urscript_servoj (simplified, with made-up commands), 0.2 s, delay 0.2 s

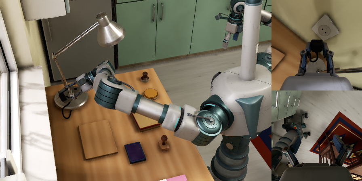R joints 113 94 -74 130 -71 112 -140, 301 -416 208, 0 0 -100, 0 -100 0, 96. L joints 120 30 -127 87 -128 92 -19, 674 360 157, 45 77 -45, 80 -11 60, 35. Torso joints 225. Base. Camera -277 971 1148, 49 -57 -66, -75 -66 0
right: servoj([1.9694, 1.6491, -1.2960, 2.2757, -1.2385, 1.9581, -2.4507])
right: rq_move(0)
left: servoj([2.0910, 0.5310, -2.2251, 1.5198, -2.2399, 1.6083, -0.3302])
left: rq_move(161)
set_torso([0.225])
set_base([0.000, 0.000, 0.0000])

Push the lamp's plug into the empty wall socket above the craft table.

right: servoj([1.9720, 1.6491, -1.2932, 2.2760, -1.2358, 1.9610, -2.4493])
left: servoj([2.0926, 0.5219, -2.3186, 1.5288, -2.3834, 1.6014, -0.7807])
left: rq_move(255)
set_torso([0.224])
set_base([0.000, 0.000, -0.0004])
